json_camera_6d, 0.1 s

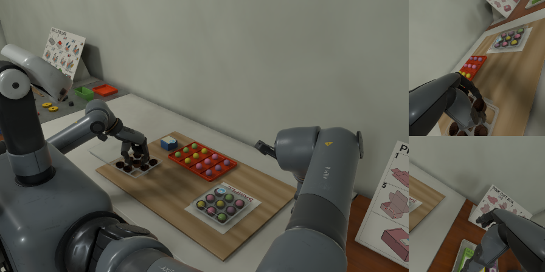R 233 155 756, 0 87 49, 81 -28 52, 96, tips 17 -13 122, 29 106 123, 6 107 125, -18 107 121. L -233 87 1226, 1 87 49, -95 15 -26, 15, tips 16 -23 123, 25 -66 125, 6 -44 72, -13 -41 64. Camera 750, -1 -87 -49
{"right": {"position": [0.233, 0.155, 0.756], "rotation": [-0.588, -0.396, 0.705, 0.809, -0.283, 0.516], "gripper": 0.096, "thumb": [0.017, -0.013, 0.122], "index": [0.029, 0.106, 0.123], "middle": [0.006, 0.107, 0.125], "ring": [-0.018, 0.107, 0.121]}, "left": {"position": [-0.233, 0.087, 1.226], "rotation": [0.303, 0.466, -0.832, -0.953, 0.154, -0.261], "gripper": 0.015, "thumb": [0.016, -0.023, 0.123], "index": [0.025, -0.066, 0.125], "middle": [0.006, -0.044, 0.072], "ring": [-0.013, -0.041, 0.064]}}

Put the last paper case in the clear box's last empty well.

{"right": {"position": [0.234, 0.155, 0.756], "rotation": [-0.588, -0.395, 0.706, 0.809, -0.282, 0.516], "gripper": 0.096, "thumb": [0.017, -0.013, 0.122], "index": [0.029, 0.106, 0.124], "middle": [0.006, 0.107, 0.125], "ring": [-0.018, 0.107, 0.121]}, "left": {"position": [-0.244, 0.091, 1.232], "rotation": [0.303, 0.462, -0.834, -0.953, 0.147, -0.265], "gripper": 0.012, "thumb": [0.017, -0.025, 0.123], "index": [0.025, -0.063, 0.125], "middle": [0.006, -0.044, 0.073], "ring": [-0.013, -0.041, 0.064]}}
